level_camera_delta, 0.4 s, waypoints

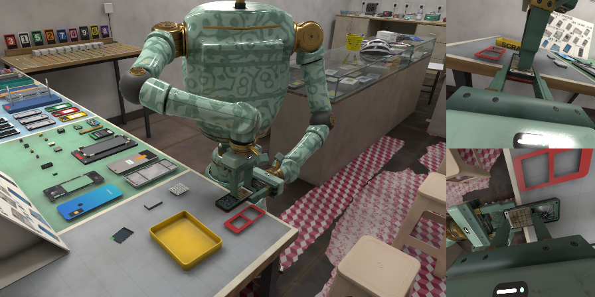R 55 526 750, 0 100 0, -70 0 -72, 46. L 67 559 762, -70 -3 -71, -71 -1 70, 50. Base. Camera 559, 0 47 88, 100 -1 0

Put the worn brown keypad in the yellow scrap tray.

R499511501499500500500 L500500500500500500491 B500500500
